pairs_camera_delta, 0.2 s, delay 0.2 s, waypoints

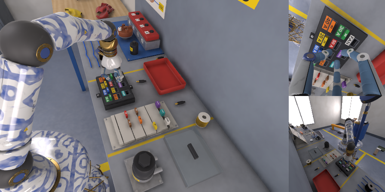R -149 -90 826, -3 62 78, 93 -27 25, 28, tips 0 -22 147, 18 11 146, -19 12 147. Camera 677, 5 -63 -77

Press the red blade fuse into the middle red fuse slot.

position x=+36 y=+70 z=-54 rotation rx=+0.0 ry=-0.2 rz=-0.5 thumb thumb_x=+0 thumb_y=+0 thumb_z=+0 index index_x=+0 index_y=+0 index_z=+0 middle middle_x=+0 middle_y=+0 middle_z=+0
